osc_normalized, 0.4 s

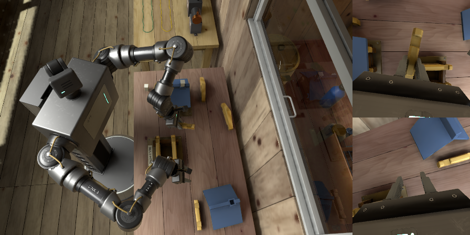R 596 -92 123, 53 17 -83, 31 -95 0, 47. L 483 143 178, 42 6 -91, 15 -99 0, 22. Base. Camera 617 -417 1428, -12 43 -90, 96 29 1

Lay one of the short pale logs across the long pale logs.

[0.105, -0.134, -0.034, -0.005, 0.005, -0.464, 0.15, -0.308, -0.358, -0.242, -0.006, 0.004, 0.265, 1.00, 0.000, 0.000, 0.000]
